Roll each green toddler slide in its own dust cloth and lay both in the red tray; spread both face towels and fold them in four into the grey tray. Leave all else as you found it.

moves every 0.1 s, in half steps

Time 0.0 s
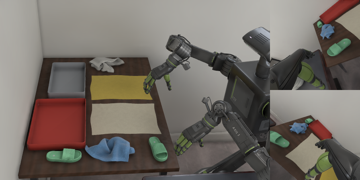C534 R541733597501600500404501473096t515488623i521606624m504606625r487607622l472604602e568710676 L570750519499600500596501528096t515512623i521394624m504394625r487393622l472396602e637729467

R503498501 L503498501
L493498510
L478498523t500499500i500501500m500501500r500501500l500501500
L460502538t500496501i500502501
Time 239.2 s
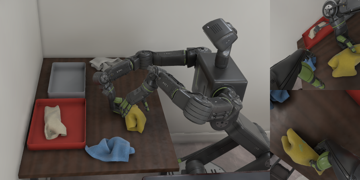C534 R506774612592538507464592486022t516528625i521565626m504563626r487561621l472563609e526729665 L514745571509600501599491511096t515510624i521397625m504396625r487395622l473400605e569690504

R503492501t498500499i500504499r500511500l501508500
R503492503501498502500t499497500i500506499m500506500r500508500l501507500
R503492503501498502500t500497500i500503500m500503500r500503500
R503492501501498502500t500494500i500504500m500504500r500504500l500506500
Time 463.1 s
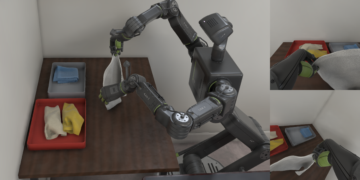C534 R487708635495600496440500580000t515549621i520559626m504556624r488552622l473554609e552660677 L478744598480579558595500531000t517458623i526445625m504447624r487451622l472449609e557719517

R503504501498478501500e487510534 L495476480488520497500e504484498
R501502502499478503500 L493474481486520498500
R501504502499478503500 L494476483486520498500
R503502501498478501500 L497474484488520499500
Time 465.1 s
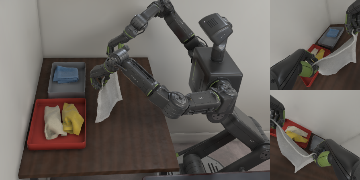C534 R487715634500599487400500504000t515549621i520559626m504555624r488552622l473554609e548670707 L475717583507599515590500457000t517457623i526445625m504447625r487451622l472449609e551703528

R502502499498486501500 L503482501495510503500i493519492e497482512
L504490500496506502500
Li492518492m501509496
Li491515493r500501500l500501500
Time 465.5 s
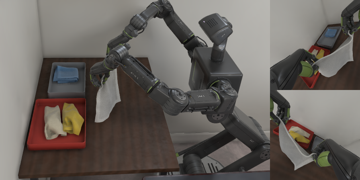C534 R486715633500599486400500497000t515549621i520559626m504555624r488552622l473554609e548672709 L475715583507599512588500452000t517456623i529448625m504446625r487451622l472449609e551700530

hold
hold
hold
Li493517492
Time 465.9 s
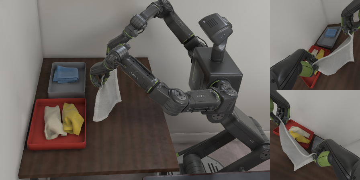C534 R486715633500599486400500498000t515549621i520559626m504555624r488552622l473554609e548672709 L475715583507599512588500452000t516456623i526446625m504446625r487452622l472450609e551700530

R504498498
hold
hold
hold
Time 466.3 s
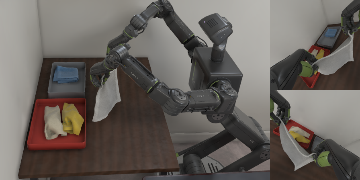C534 R487715633500599486400500498000t515549621i520559626m504555624r488552622l473554609e548672709 L475715583507599512588500452000t516456622i526446625m504446625r487452622l472450609e551700530

hold
hold
hold
hold
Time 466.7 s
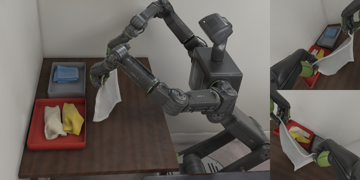C534 R487715633500599486400500498000t515549621i520559626m504555624r488552622l473554609e548672709 L475715583507599512588500452000t516456622i526446625m504446625r487452622l472450609e551700530

hold
hold
hold
R503510501 L503510501501500502500
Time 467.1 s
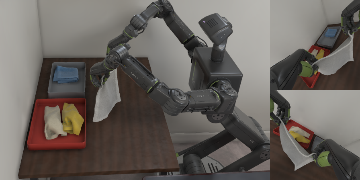C534 R487716633500599486400500498000t515549621i520559626m504555624r488552622l473554609e548672709 L475716583506599512588500452000t516456622i526446625m504446625r487452622l472450609e551700530

R504526500502500504500e501500502 L504526500
R509540500503498505500e499502503 L507540497500500504500
R513546499503500505500e497504503 L514546496501500506500
R521548497503500505500 L522546494501500506500
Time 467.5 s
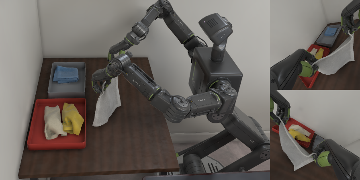C534 R488724633497599488400497497000t515549621i520559626m504555624r488552622l473554609e548672710 L476724583504599512588503452000t516456622i526446625m504446625r487452622l472450609e553706524

R531544495503500507500 L530542493501500506500
R541538492503500507500 L541538492501500506500
R550536488503500505500 L550536490501500506500
R551536487503500505500 L552534489501500506500
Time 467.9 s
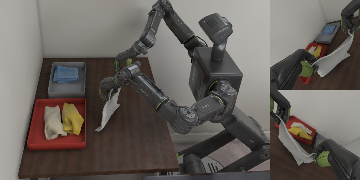C534 R496733631492599490400492497000t515549621i520559626m504555624r488552622l473554609e548672709 L484733581498599513588508453000t516456622i526446625m504446625r487452622l472450609e560712515

R550538488503500505500 L552534489501500506500
R548538489503500505500 L549536491501500506500
R545540493503500505500 L547538492501500506500
R542540492503500505500e494492472 L542538492501500506500
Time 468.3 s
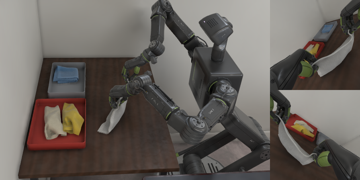C534 R507743628487599492401487497000t515549621i520559626m504555624r488552622l473554609e547671705 L495742578492599513587513453000t516456622i526446626m504446625r487452622l472450609e569717507

R542540492501500506500 L542538492501500506500
R542538492501500506500 L542540492500500504500
R542540492503500505500 L542538492502500504500
R542540492503500505500m501492496 L542538492503500505500
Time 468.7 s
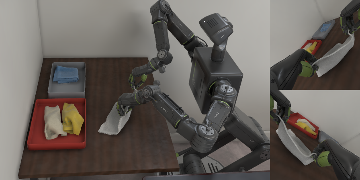C534 R516752626483598494402483497000t516549621i520559626m504555624r488552622l473554609e544670697 L504751576488598514587517453000t516456622i526446626m504446625r487452622l472450609e578721501

R542540492503500505500 L542540492501500506500
R542540492503500505500 L543540493501500506500
R541542492503502505500e474524444 L543538493501500506500
R541542492503502505500e466538445 L542538492500500504500
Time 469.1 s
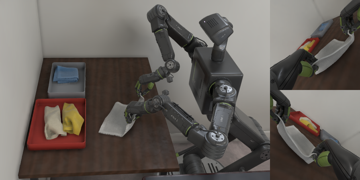C534 R525762624479598496402478498000t516549621i520559626m504555624r488552622l473554609e540673686 L513760574483597515586522453000t516456622i526446626m504446625r487452622l472450609e589725497

R542540492503500505500 L542540492500500504500
R541540492503500505500 L541540494498500505500
R542540492502500504500 L543538493498498505500
R543538493502500504500e486540432 L545536493500498504500
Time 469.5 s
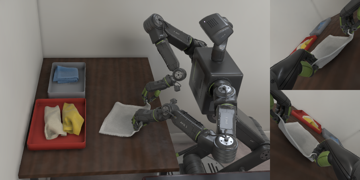C534 R532769622476597497403475497000t516549621i520559626m504555624r488552622l473554609e535680671 L520768572480597514585525454000t516456622i526446626m504446625r487452622l472450609e598727494

R543536493503500503500e478560442 L543534493499500503500
R536530492e476568458 L535528495496500502500
R524520495503502501500e479558474 L524518495
R513510499e489534485 L515508500
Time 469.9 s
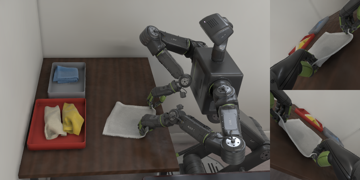C534 R540776620474597500403474497000t516549621i520559626m504555624r488552622l473554609e531693662 L528775570478597513585526454000t516456622i526446626m504446625r487452622l472450609e606727493

hold
R501498502 L501498502
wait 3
R499498503 L499498503
R499500503
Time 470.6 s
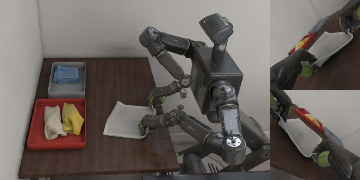C534 R540776620474597500403474497000t516549621i520559626m504555624r488552622l473554609e530694662 L528775570478597513585525454000t516456622i526446626m504446625r487452622l472450609e606727493

R499500503
hold
hold
R504498500499500498500e494508505 L503498501497500499500
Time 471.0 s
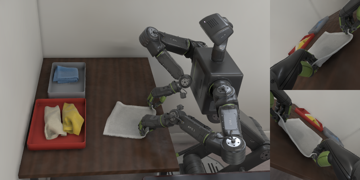C534 R540777620474597500403474497000t516549621i520559626m504555624r488552622l473554609e530694662 L528775570478597513585525454000t516456622i526446626m504446625r487452622l472450609e606727493

R510498498499500494500e493518508 L506500499496500495500
R514500496499500489500e491522513 L511500499496500491500
R517500494500500487500e491520513 L513500499495500489500
R519498493500500487500e493516508 L514500496493500490500
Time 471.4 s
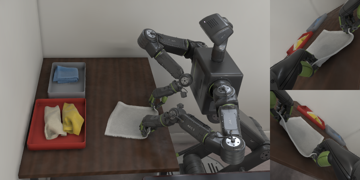C534 R543777619481598500402481497000t516549621i520559626m504555624r488552622l473554609e528698664 L530776569483598510586519453000t516456622i526446626m504446625r487452622l472450609e606727493

R519498493500500487500 L514498496492500488500
R515500495499500489500 L513498499495500489500
R510500498499500494500 L509500500497500493500
R506500499500498496500
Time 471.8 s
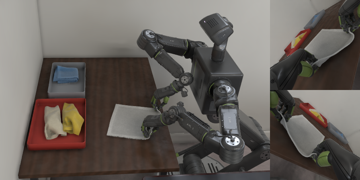C534 R547777617489599500401489497000t516549621i520559626m504555624r488552622l473554609e527700665 L533776568491599506587511453000t516456622i526446626m504446625r487452622l472450609e605726493

L503498501
R501498502500500500500
hold
Lt503472485
Rt502515493i500483494m500494498r500501500l500501500 Lt502479490i494514494m501507497r500498500l500498500
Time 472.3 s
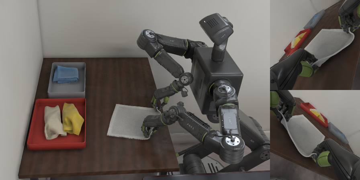C534 R547777617490599500401490497000t516549621i520559626m504555624r488552622l473554609e527700665 L533776568491599506587511453000t516456623i526446626m504445625r487452622l472449609e605726493

Rt500498500i501493498m500501500r500506500l499506500 Lt500497498i495504497m500500499r500492500l500494500
Rt499487503i501500499m500504500r500508500l499508500 Lt499509501i496496499m500495500r500489500l501492500
R501498502499500498500t499483503i500502499m500506500r500508500l499508500 L501496502499500498500t499512502i498497499m500494500r500492500l500491500
R501496502t499480503i499505499m500509501r500507500l500508500 Lt500515502i499492500m501491500r500491500l500490500
